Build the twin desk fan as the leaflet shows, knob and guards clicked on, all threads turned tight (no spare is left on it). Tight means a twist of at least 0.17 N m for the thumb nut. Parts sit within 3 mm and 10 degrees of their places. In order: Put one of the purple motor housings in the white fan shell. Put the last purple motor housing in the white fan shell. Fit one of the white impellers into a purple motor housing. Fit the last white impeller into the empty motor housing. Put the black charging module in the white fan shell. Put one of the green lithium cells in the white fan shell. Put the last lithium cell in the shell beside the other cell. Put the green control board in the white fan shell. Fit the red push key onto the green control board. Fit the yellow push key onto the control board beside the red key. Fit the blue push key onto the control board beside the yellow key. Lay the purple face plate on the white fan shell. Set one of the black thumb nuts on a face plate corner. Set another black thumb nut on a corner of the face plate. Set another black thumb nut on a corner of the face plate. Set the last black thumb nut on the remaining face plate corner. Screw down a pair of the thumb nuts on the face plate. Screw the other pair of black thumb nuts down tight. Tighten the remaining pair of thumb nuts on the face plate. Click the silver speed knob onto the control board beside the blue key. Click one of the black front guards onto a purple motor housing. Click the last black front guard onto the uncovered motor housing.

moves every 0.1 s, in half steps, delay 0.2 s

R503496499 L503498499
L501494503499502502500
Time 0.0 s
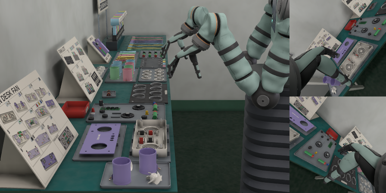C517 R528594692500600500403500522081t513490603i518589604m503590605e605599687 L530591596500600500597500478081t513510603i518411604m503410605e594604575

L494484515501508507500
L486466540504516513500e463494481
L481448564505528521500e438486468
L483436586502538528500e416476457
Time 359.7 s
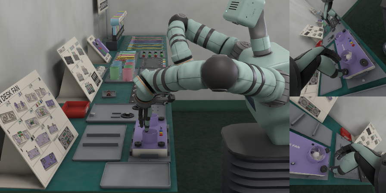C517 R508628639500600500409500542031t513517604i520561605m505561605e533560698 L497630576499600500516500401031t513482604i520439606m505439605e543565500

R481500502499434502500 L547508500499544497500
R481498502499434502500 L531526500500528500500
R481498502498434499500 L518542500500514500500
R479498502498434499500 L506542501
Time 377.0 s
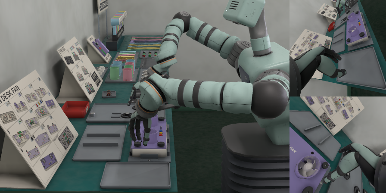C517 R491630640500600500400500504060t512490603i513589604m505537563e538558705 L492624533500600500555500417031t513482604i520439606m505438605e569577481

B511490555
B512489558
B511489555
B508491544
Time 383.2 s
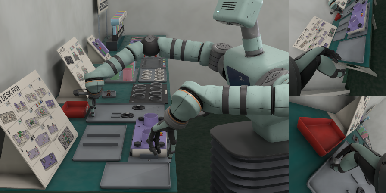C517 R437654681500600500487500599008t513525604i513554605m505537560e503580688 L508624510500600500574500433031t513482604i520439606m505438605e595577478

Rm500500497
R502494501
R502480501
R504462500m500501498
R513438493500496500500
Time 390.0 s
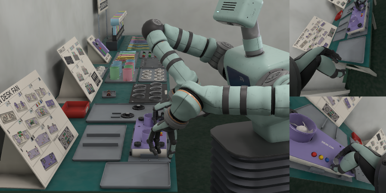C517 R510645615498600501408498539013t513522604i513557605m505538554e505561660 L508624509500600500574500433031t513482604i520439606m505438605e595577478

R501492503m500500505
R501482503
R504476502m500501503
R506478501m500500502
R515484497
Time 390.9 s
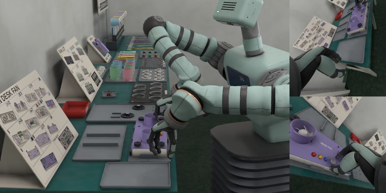C517 R513640614498600501408498539016t512520604i513559605m505537561e506557659 L508624510500600500574500433031t513482604i520439606m505438605e595577478

R504514502m500499501
R501514503
R501516503
hold
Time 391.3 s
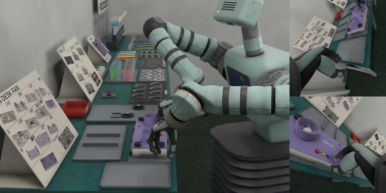C517 R515641613497600501408497539016t512520604i513559605m505537562e506558657 L508624510500600500574500433031t513482604i520439606m505438605e595577478

hold
R501508503
R503498504i500500501
R500492504
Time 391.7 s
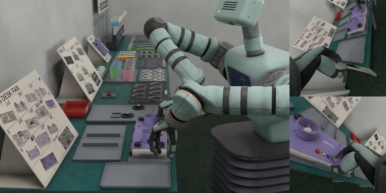C517 R515642613496600501408496539015t512520604i513559605m505536562e506559656 L508624509500600500574500433031t513482604i520439606m505438605e595577478

R495488504
R489488508
R478492511
R478502511
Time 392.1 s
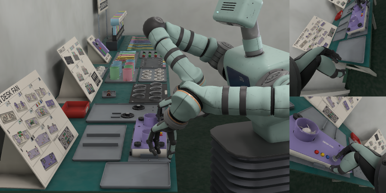C517 R514640614498600501408498539016t512520604i513560606m505536562e506557659 L507624509500600500574500433031t513482604i520439606m505438605e595577478

R489512508
R495518504
R499520502
R504514502
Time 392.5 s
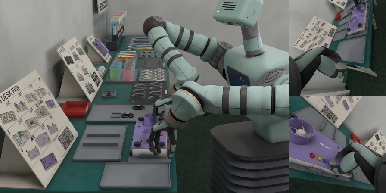C517 R510642615498600501408498539016t512520604i513560606m505536562e506559661 L508624510500600500574500433031t513482604i520439606m505438605e595577478

R503506504
R501500503
hold
Rt500502501i500496500
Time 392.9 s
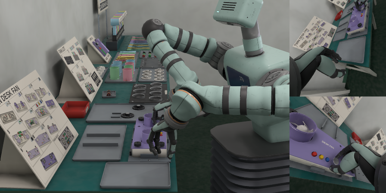C517 R510645616498600501408498539016t512520604i513560606m505536562e505561660 L508624509500600500574500433031t513482604i520439606m505438605e595577478

Rt500504501i500494500
Rt500505500i500494500
Rt500500499i500494500
Ri501494500
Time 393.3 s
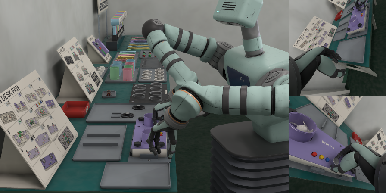C517 R510645615498600501408498539012t512521605i513555606m505536562e505560660 L508624509500600500574500433031t513482604i520439606m505438605e595577478

Rt501506499i501496499
Rt501508499i501495498m500500498
R504496502i501495498m500500497
R504494502t500505499
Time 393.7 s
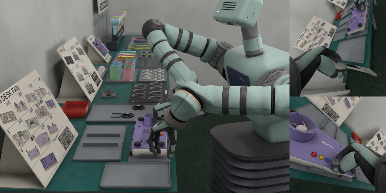C517 R510645616498600501408498539009t513523604i513552606m505536562e505560660 L507624510500600500574500433031t513482604i520439606m505438605e595577478

R501492503m500500497
R501492503
hold
hold
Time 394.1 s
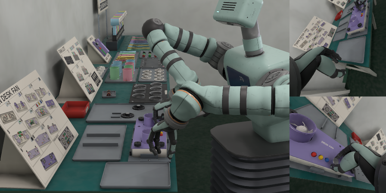C517 R510644616498600501408498539009t513523604i513553606m506536558e505560660 L508624509500600500574500433031t513482604i520439606m505438605e595577478

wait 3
R502496501t500506499i500494498m500500499
R502500501
Rt501506499m500501498
R501500503t501505499i501496499m500500499
R501500503t500501500i500499500m500500501
Rt500499500i500501500
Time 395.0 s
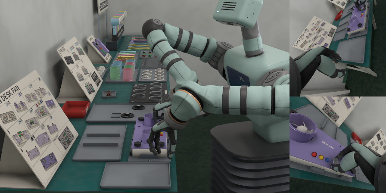C517 R510645615498600501408498539009t512524605i513553605m506537556e505560660 L508624509500600500574500433031t513482604i520439606m505438605e595577478

Rt500498500i500501500
Rt500498500i500502500
Rt500497500i500502500
Rt500497500i500504500
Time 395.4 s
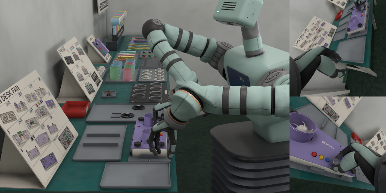C517 R510645615498600501408498539011t512522605i513554606m506537557e505560660 L508624509500600500574500433031t513482604i520439606m505438605e595577478

Rt500498500i500504500m500500502
Rm500499503
hold
Rm500500502
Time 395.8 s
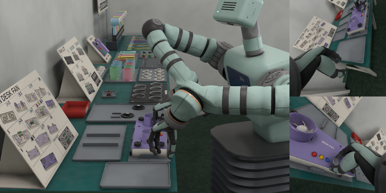C517 R510645615498600501408498539015t512519605i513558606m506537558e505560660 L508624509500600500574500433031t513482604i520439606m505438605e595577478

Rm500500502
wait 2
R503480504t501500500m500501501
R503460504e506482519
R498440508
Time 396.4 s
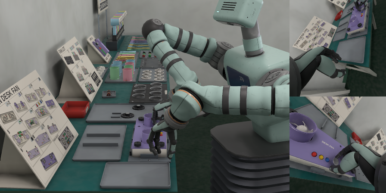C517 R510644615498600501408498539016t512519605i513559606m506536562e505559661 L508624509500600500574500433031t513482604i520439606m505438605e595577478

R493430519t500499500i500501500
R478448547500496500500
R461474577500494500500
R449490600500492500500
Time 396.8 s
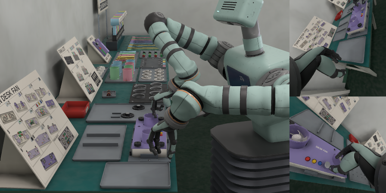C517 R509633617498600501408498539017t513519605i513560606m506537563e508553667 L508624509500600500574500433031t513482604i520439606m505438605e595577478

R443498612500492500500
R441508616501492498500
R441520616501490498500
R441534616500490500500
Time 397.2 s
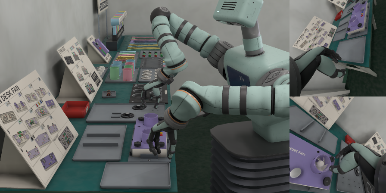C517 R499630637499600500406499534018t513518605i513560606m506537563e515552695 L507624510500600500574500433031t513482604i520439606m505438605e595577478

R441546616500492500500
R441550611502492501500
R444550604501492503500
R460540578499494502500
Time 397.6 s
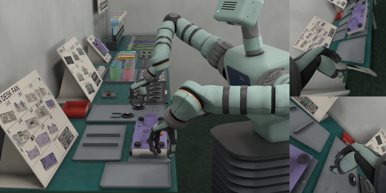C517 R486638662501600500404501527018t513518605i513560606m506537563e530562721 L508624510500600500574500433031t513482604i520439606m505438605e595577478

R476528551500496500500
R490514524
hold
hold
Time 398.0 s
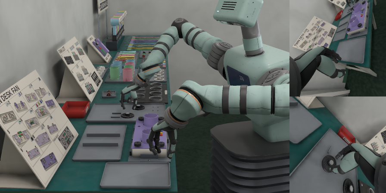C517 R476647679501600500402501522018t513518605i513560606m506537563e538568729 L508624510500600500574500433031t513482604i520439606m505438605e595577478

hold
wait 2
R500496500
R499496497
hold
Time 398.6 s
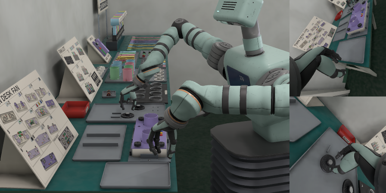C517 R476648680500600500402500522018t513518605i513560606m506537563e538568729 L508624510500600500574500433031t513482604i520439606m505438605e595577478

hold
hold
R501498498
R499500497499500502500
R499510497
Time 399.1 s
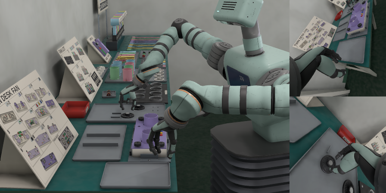C517 R476648680500600500402500522018t513518605i513560606m506537563e538568728 L508624510500600500574500433031t513482604i520439606m505438605e595577478

R501518498
R502518501
R502514501
R503508499
